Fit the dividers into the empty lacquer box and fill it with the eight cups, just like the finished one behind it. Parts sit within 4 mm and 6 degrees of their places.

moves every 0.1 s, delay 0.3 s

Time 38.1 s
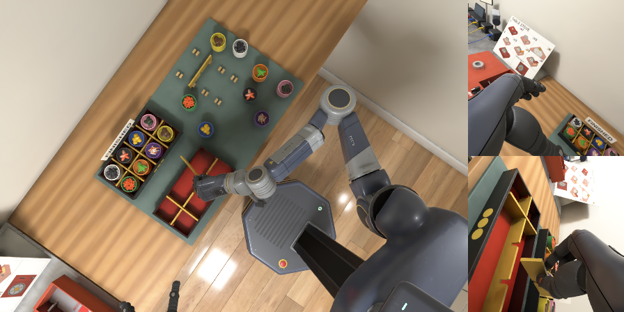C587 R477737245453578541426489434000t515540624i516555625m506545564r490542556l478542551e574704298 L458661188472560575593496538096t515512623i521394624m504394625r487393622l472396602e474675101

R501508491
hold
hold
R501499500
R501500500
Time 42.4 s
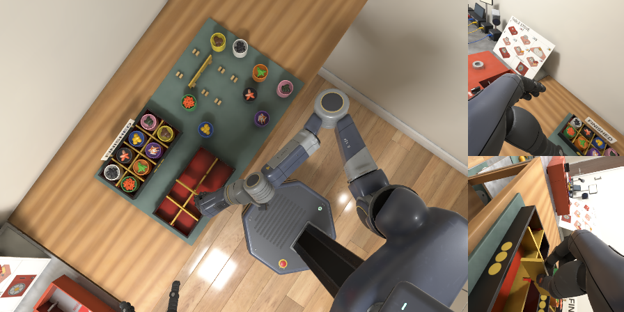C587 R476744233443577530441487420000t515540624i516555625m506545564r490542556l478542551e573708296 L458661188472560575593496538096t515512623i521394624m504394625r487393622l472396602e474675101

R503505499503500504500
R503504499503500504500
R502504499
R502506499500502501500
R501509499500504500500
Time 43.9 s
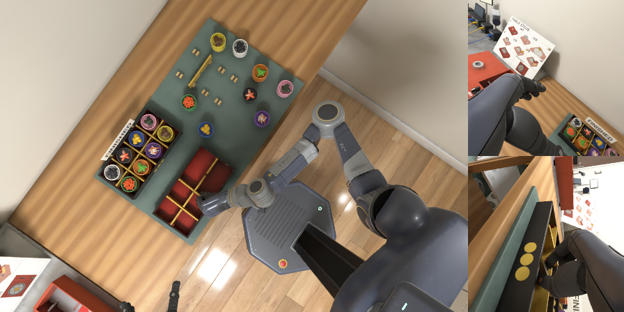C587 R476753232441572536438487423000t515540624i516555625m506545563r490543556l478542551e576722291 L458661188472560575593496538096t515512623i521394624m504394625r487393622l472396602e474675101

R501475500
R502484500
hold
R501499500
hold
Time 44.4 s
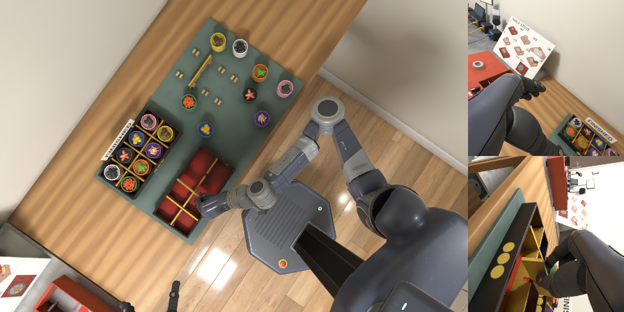C587 R476743232441572536438487423000t515539624i516555625m506545563r490543556l478542551e573716293 L458661188472560575593496538096t515512623i521394624m504394625r487393622l472396602e474675101

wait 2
R501500501500496497500
R501500502500494494500
R501501503500496496500
R501504500500498500500
R501505500
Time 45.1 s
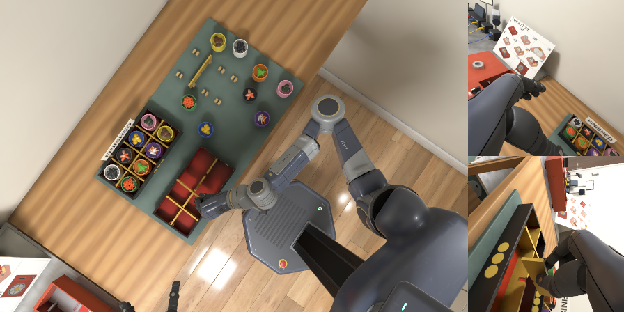C587 R476742232441573534439488422000t515539624i516555625m506545563r490543556l478542551e572713294 L458661187472560575593496538096t515512623i521394624m504394625r487393622l472396602e474675101

R501505500500500500500
R501505500501500500500e500500500
R501504500501500501500e501501500
R501504500502500503500
R502505499503500504500
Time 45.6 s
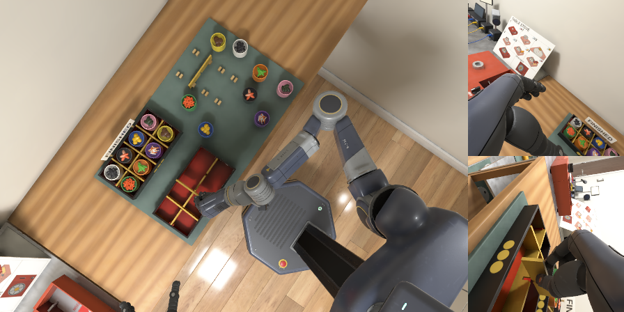C587 R476744233442575532442490419000t515539624i516555625m506545563r490543556l478542551e572711295 L458661188472560575593496538096t515512623i521394624m504394625r487393622l472396602e474675101

R503504499502500504500
R503504499501500503500
R502507499501502501500
R500509499500503500500
R500509499500503499500
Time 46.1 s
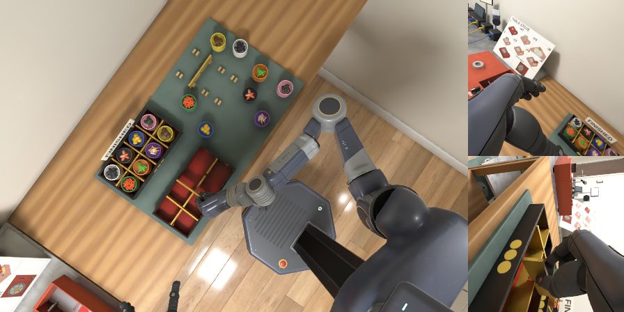C587 R476747233439571535442490419000t515539624i516555625m506545563r490543556l478542551e574715294 L458661187472560575593496538096t515512623i521394624m504394625r487393622l472396602e474675101

R500509499500503499500
R501508499
R501507500
hold
hold
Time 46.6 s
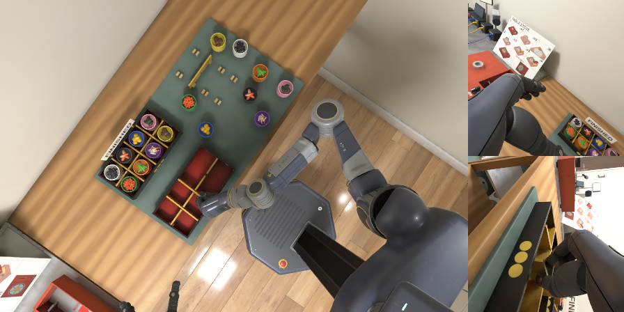C587 R476751232440571538439490422000t515539624i516555625m506545563r490543556l478542551e574720291 L458661188472560575593496538096t515512623i521394624m504394625r487393622l472396602e474675101

R501500500
hold
R501498500
R501488500
R501477500
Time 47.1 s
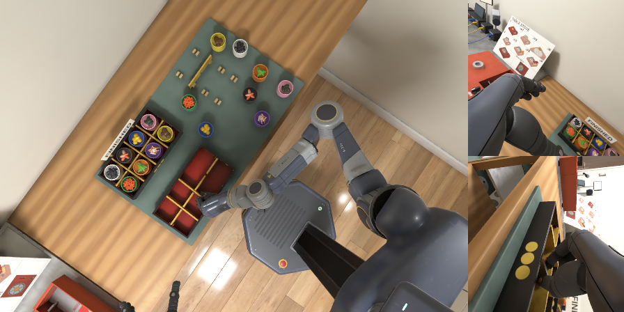C587 R476753232441571538438490422000t515540624i516555625m506545563r490543556l478542551e575722291 L458661188472560575593496538096t515512623i521394624m504394625r487393622l472396602e474675101

R501473500
R501475500
R501485499
R501495500
hold
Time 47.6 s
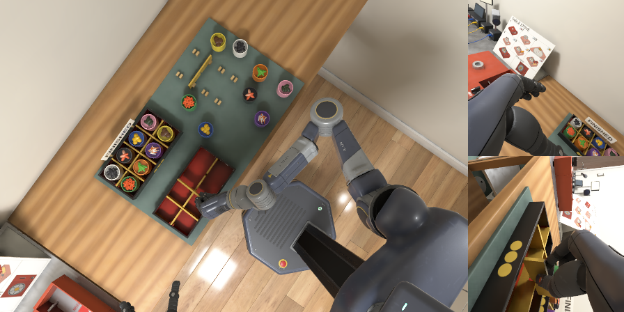C587 R476746232441571538438491422000t515539624i516555625m506545563r490543556l478542551e572717293 L458661188472560575593496538096t515512623i521394624m504394625r487393622l472396602e474675101

hold
Rt500509497
hold
R502499500499499499500
R502500502498496497500e502485507
R501501503498495498500
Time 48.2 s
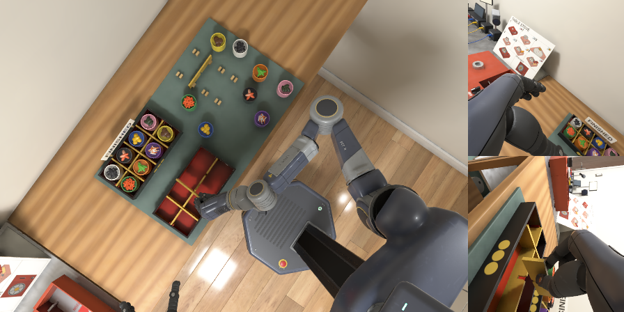C587 R476742232441571538438490422000t515539624i516555625m506545563r490543556l478542551e571715293 L458661188472560575593496538096t515512623i521394624m504394625r487393622l472396602e474675101

R502502502
R502504500
R501506499
R501505500
R501504500501500501500
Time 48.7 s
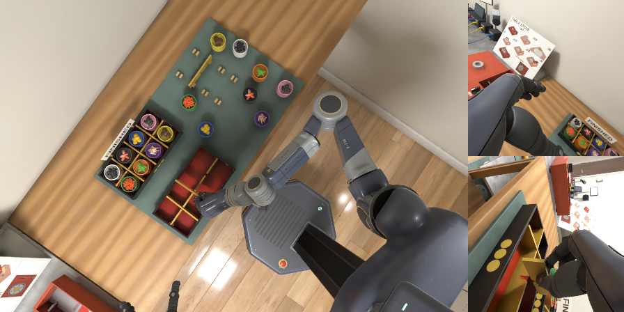C587 R476743233441573533442490419000t515540624i516555625m506545563r490543556l478542551e573711295 L458661188472560575593496538096t515512623i521394624m504394625r487393622l472396602e474675101

R501504500502500502500
R501504500502500504500
R502504499502500504500
R503504499502500503500
R502506499
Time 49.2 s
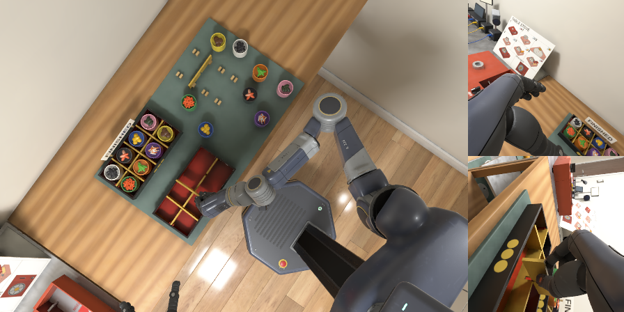C587 R476746233440572534442491419000t515540624i516555625m506545563r490543556l478542551e573714294 L458661188472560575593496538096t515512623i521394624m504394625r487393622l472396602e474675101

R501508499500502501500
R501509499500504500500
R501509498500504499500
R500509499
R500508500500501500500
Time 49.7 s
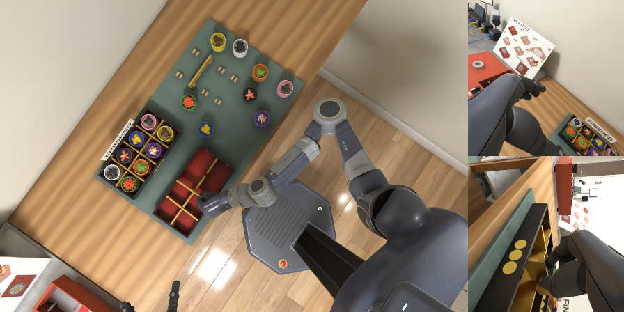C587 R476749233437568537442490419000t515540624i516555625m506545563r490543556l478542551e576720292 L458661188472560575593496538096t515512623i521394624m504394625r487393622l472396602e474675101

R501505500
R501502500
hold
hold
hold
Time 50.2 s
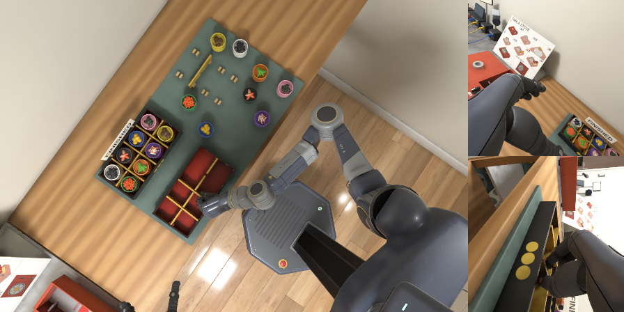C587 R476753232439569539439490422000t515540624i516555625m506545563r490543556l478542551e576724290 L458661188472560575593496538096t515512623i521394624m504394625r487393622l472396602e474675101

hold
R501499500t501504499i501496499
Rt501500500i500499500
R501498500t500498500i500501500
R501496501t500497500i500503500
R501487501t500497500i500504500
R501477503500501500500t500492500i499508500m500500502r500499502l500499501
R500472515499507500500t500492500m500500504r500497503l501497503e495485507
R499473528498513500500i499505500m500499504r500498506l500499504e500488507
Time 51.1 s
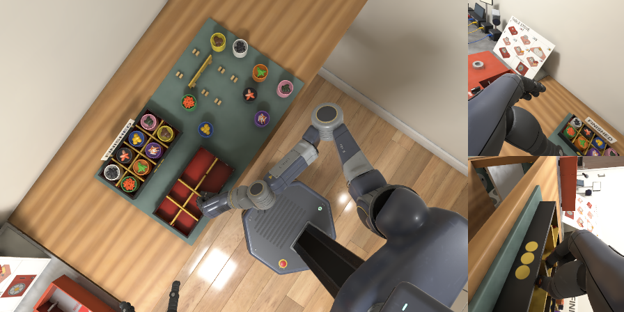C587 R476753232439569539439490422000t515537625i516557626m506545563r490543556l478542551e576724290 L458661188472560575593496538096t515512623i521394624m504394625r487393622l472396602e474675101

R498481537498516500500m500499507l500499503
R497491540498517500500m500500504r500500503l500501504
R496498542498518500500m500501504r500500502l501499504
R496499542499519500500m500500502r500500502l501499504
R497499541499519500500m500500502r500500502
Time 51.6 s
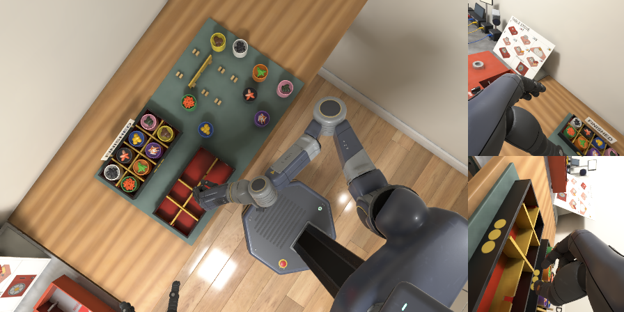C587 R476741243446570547427489433010t514529625i515565626m506544568r490540561l478540555e575718293 L458661187472560575593496538096t515512623i521394624m504394625r487393622l472396602e474675101

R497499541498518500500m500500502r500500502e500501499
R497500542498518500500m500500502r500500502e498499499
R496499542499518500500e496498499
R496499541498518500500e495499499
R496499541498518500500e493498499
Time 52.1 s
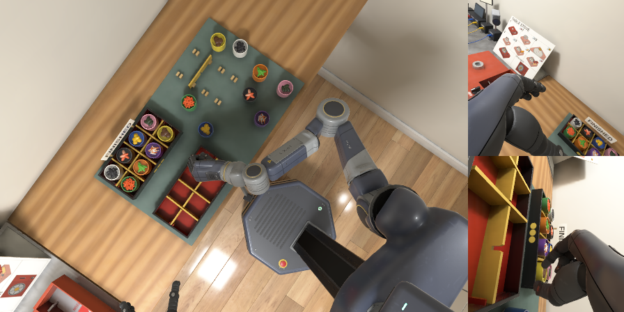C587 R475740267465572560408487462011t515529625i515565626m507544573r490540565l479539559e577720293 L458661188472560575593496538096t515512623i521394624m504394625r487393622l472396602e474675101

R497499542498518500500e492497499
R497499542499519500500e489495498
R496499542499519500500
R496499542498518500500
R496499542498518500500
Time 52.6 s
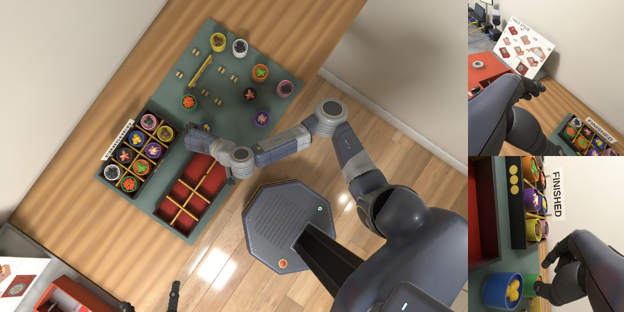C587 R473740290487575565401487496011t515529625i515565626m507544574r490540566l479539560e575719292 L458661188472560575593496538096t515512623i521394624m504394625r487393622l472396602e474675101

R496499542499518500500
R497499542499518500500
R497500543498517500500e480487496
R497507542498517500500e479487494
R497514538499516500500
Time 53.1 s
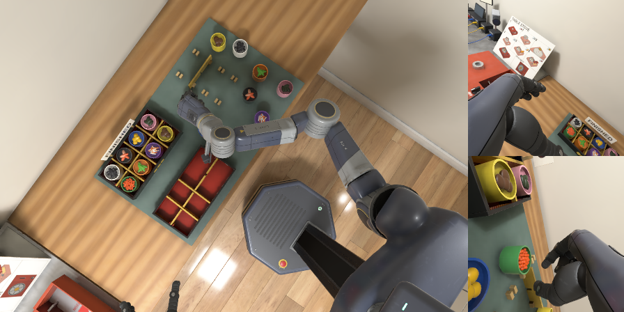C587 R472740313511577563406488531011t515529625i515565626m507544574r490540566l479539560e567716291 L458661188472560575593496538096t515512623i521394624m504394625r487393622l472396602e474675101

R498520525500511500500
R500520512500505500500
R501513504
R501504501
hold
